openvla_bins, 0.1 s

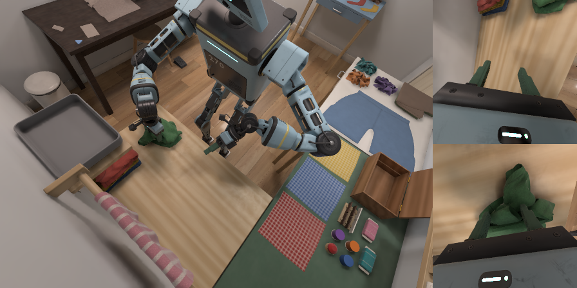R -312 -47 989, -14 47 87, -75 -62 22, 64. L -27 27 859, -76 54 36, 35 -13 93, 60. Base. Camera 1709, 14 -46 -87

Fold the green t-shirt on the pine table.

128 128 128 128 128 128 141 128 128 128 128 128 128 140 128 128 128
